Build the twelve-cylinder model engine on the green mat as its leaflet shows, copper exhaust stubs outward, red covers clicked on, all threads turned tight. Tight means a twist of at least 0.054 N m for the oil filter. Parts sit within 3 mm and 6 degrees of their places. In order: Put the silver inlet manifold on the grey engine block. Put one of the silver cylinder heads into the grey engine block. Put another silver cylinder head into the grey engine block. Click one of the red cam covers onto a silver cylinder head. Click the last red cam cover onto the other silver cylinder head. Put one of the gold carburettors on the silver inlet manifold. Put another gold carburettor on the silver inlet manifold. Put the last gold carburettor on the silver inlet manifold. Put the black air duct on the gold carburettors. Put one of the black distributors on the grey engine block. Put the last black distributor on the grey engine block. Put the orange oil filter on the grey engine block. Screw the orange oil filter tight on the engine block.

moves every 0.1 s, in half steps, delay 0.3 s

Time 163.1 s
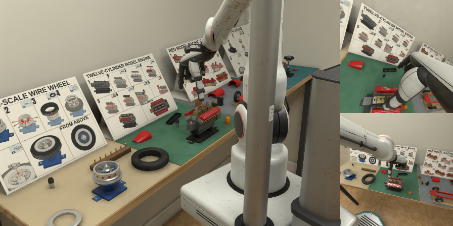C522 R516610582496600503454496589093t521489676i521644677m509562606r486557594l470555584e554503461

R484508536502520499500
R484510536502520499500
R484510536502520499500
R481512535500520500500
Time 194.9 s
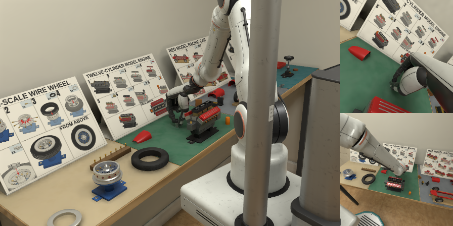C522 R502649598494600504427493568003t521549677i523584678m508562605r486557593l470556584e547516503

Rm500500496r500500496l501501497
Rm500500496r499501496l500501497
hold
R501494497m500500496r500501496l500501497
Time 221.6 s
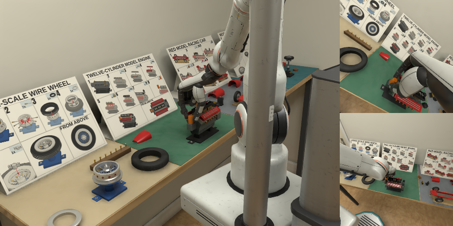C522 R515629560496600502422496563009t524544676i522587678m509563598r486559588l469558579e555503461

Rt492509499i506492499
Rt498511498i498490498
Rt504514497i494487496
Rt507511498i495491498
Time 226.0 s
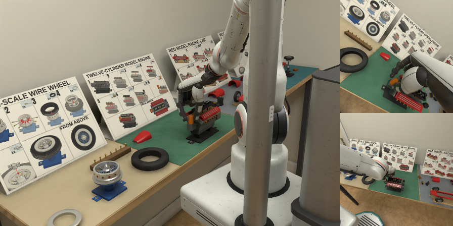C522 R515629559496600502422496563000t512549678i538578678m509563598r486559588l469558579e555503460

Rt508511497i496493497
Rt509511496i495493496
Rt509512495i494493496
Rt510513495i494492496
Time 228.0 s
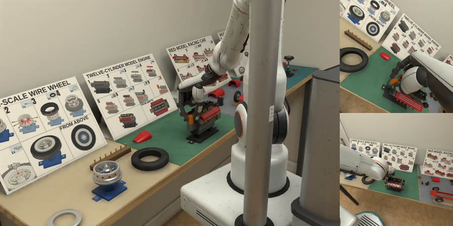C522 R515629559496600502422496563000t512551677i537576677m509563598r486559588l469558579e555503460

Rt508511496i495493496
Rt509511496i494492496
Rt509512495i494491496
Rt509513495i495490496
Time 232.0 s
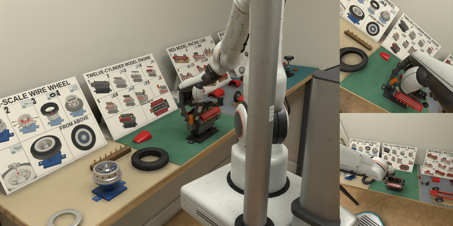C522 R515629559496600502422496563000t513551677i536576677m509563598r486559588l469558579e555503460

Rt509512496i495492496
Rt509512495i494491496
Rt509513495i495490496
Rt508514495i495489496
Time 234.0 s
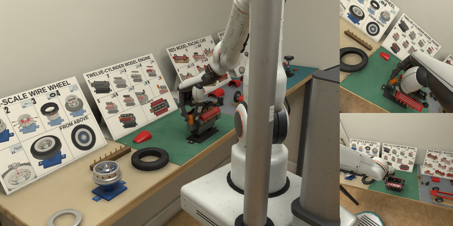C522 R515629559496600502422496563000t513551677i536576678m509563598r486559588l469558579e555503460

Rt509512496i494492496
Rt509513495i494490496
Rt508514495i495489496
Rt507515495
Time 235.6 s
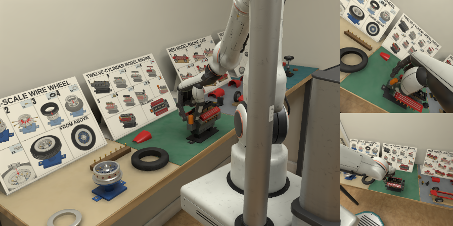C522 R515629559496600502422496563002t512549678i539581678m509563598r486559588l469558579e555503461

hold
Rt507511497i495493497
Rt508511496i495492496
Rt509512495i494492495
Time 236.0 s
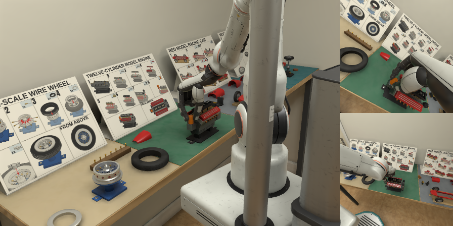C522 R515629559496600502422496563000t513550678i535577678m509563598r486559588l469558579e555503460

Rt509513495i494491496
Rt508514495i494490496
Rt507515495
Rt505515495i498488496
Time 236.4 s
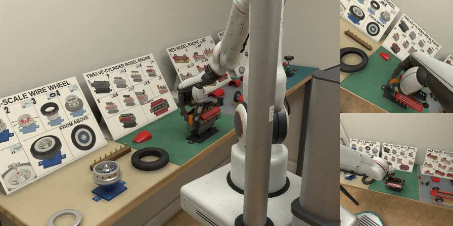C522 R515629559496600502422496563002t518548677i530580678m509563598r486559588l469558579e555503461

Rt500500499i498501500
Rt498497499i498504500
Rt498496499i499505500
Rt495497500i502504500
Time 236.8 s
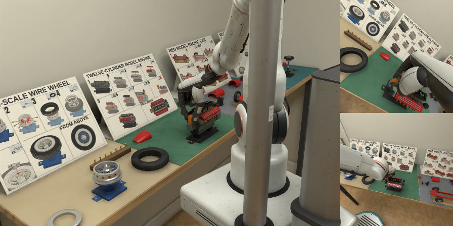C522 R514629559496600502422496563004t526548677i523582678m509563598r486559588l469558579e555503461

Rt490500500i509501500
Rt485505500i514497500
Rt485508500i514493500
Rt491509499i507492499
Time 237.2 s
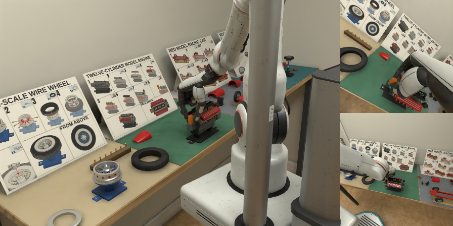C522 R515629560496600502422496563010t523544676i523587678m509563598r486559588l469558579e555503461

Rt497511498i499490498
Rt503514497i494488497
Rt506515497i494488497
Rt507511498i496493498
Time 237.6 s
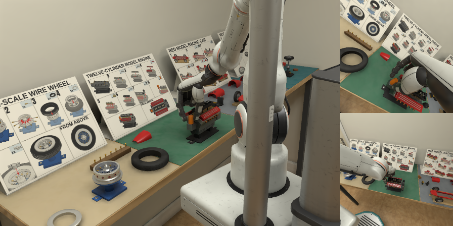C522 R515629559496600502422496563001t512549677i539580678m509563598r486559588l469558579e555503460

Ri496493497
Rt508511497i495493497
Rt509511496i494492496
Rt510512495i494492495
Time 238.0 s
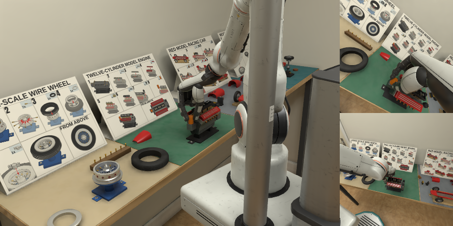C522 R515629559496600502422496563000t513550678i535576678m509563598r486559588l469558579e555503460

Rt509513495i494490495
Rt508514495i495489496
Rt506515495
hold
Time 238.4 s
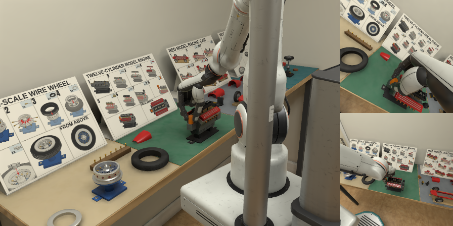C522 R515629559496600502422496563003t520548677i529581678m509563598r486559588l469558579e555503461

Rt499499499i499502500
Rt498496499i499505500
Rt496496499
Rt491498500i505503500
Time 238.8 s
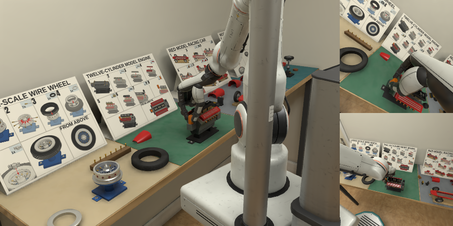C522 R515629559496600502422496563004t526548677i523583678m509563598r486559588l469558579e555503461

Rt486502500i512498500
Rt484507500i514494500
Rt489509500i510492500
Rt495510499i503491499
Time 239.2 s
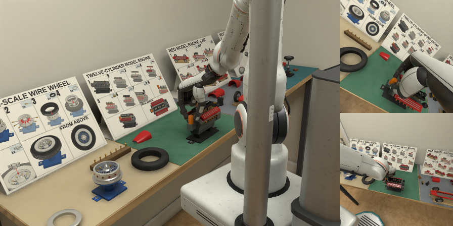C522 R515629560496600502422496563010t519544676i526587678m509563598r486559588l469558579e555503461

Rt501512498i496489497
Rt505515497i494487496
Rt507511498i495492498
Ri496493497
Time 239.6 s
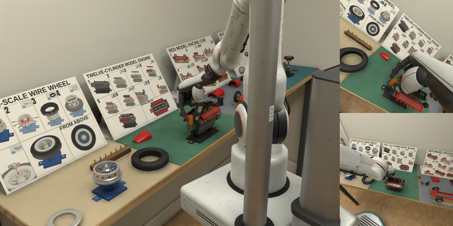C522 R515629559496600502422496563000t512550678i538577678m509563598r486559588l469558579e555503460

Rt508511497i495493497
Rt508511496i494493496
Rt509512495
Rt509513495i494491495
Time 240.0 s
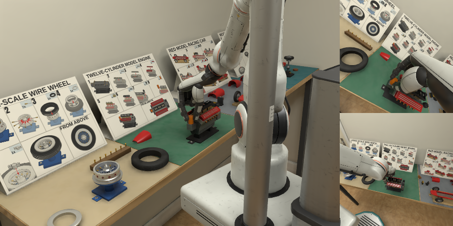C522 R515629559496600502422496563000t514550678i535577678m509563598r486559588l469558579e555503460

Rt508514495i495489496
Rt507515495i495488496
Rt506515495i498488496
Rt501500499i498502500
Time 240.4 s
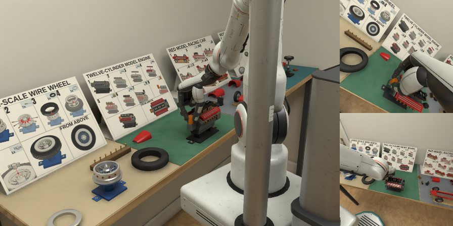C522 R515629559496600502422496563003t521548677i528582678m509563598r486559588l469558579e555503461

Rt500497499i499505500
Rt499496499
Rt495498500i503503500
R500500500t489501500i510500500
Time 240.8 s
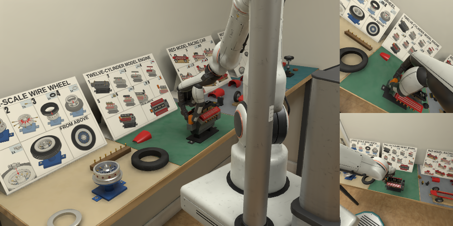C522 R515629559496600502422496562006t525547677i522584678m509563598r486559588l469558579e555503461

Rt484505500i514496500
Rt486508500i513493500
Rt492509499i506492499
Rt498511498i498490498
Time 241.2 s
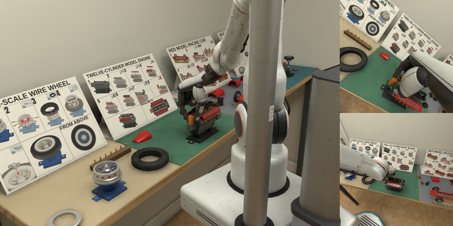C522 R515629560496600502422496563009t516545676i530587678m509563598r486559588l469558579e555503461

Rt504515497i494487496
Rt507512498i495491497
Ri496493498
Rt507511497i495493497
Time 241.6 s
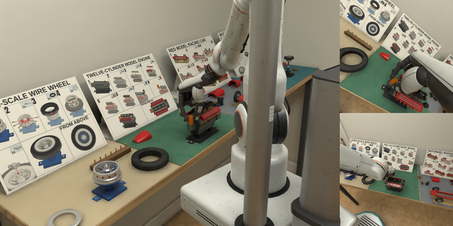C522 R515629559496600502422496563000t512550677i537576677m509563598r486559588l469558579e555503461

Rt508511496i495493496
Rt510511496i495492496
Rt511512495i494492496
Rt512513495i494492496
Rt512514495i494491496
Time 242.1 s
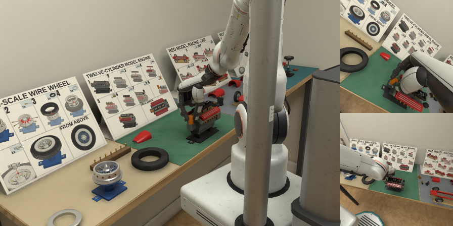C522 R515629559496600502422496563000t513550677i533577677m509563598r486559588l469558579e555503461

Rt512515496
Rt509514496
Rt503509497i499495498
Rt500498499i498504500
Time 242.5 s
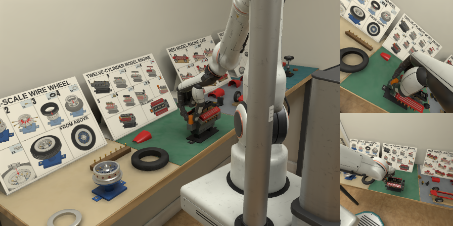C522 R514629559496600501422496562002t515548676i526580677m509563598r486559588l469558579e555503461

R509496511t500494500i498508501
hold
Rt498497500
Rt498499500i500502500
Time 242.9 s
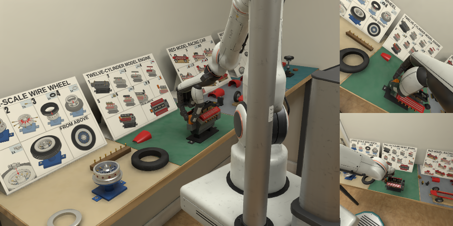C522 R514629558496600501422496562003t524549676i523582677m509563598r486559588l469558579e555503461

Ri501501500
Rt501500500i499500500
Rt499501501i499501501m500499505r500499502l500499502
Rm500498506r500497505l501498504
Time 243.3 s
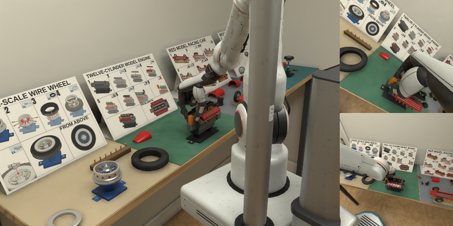C522 R515629560496600502422496563011t523543676i522587678m509563598r486559588l469558579e555503461

Rt498499501i499502500l501498504
R502488499t499493500i499507499m499500503r499500503l501499503
R502468499t500488500i500513500r499501502
R507450492t500489500
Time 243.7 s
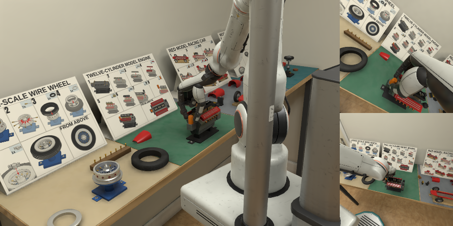C522 R515629560496600502422496563010t522544677i522589679m509561603r486557591l469556582e555503461

R516440486i500507500r500500501
R522434481
R528430479
R522448481
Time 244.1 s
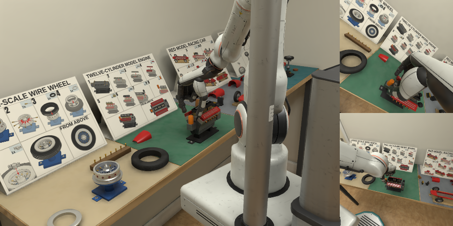C522 R516621559496600503422495563028t521532677i522601678m509562606r486557594l470555584e555503456

R512476492
hold
hold
hold
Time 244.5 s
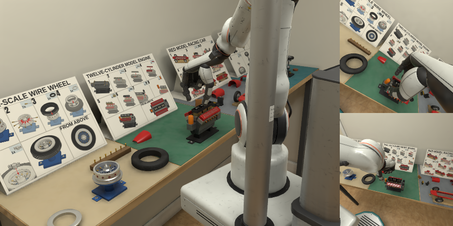C522 R521609555496600503422495563030t521531677i522602678m509562606r486557594l470555585e556504443

hold
hold
hold
hold
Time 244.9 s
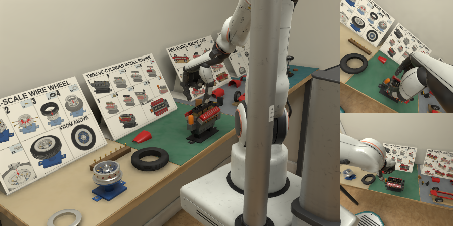C522 R521609555496600502422496563030t521531677i522602678m509562606r486557594l470555585e556504443

hold
hold
hold
hold
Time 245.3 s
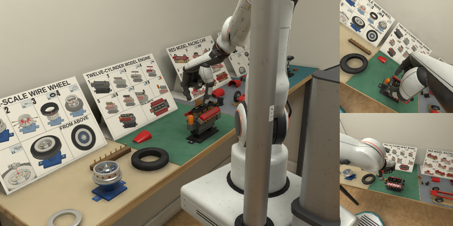C522 R521609555496600502422496563030t521531677i522602678m509562606r486557594l470555585e556504443

hold
hold
hold
hold
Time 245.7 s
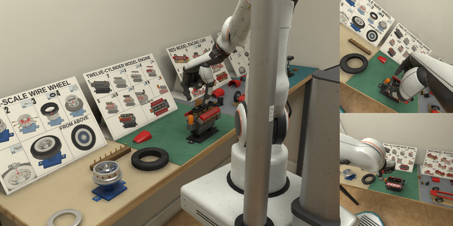C522 R521609555496600502422496563030t521531677i522602678m509562606r486557594l470555585e556504443

done
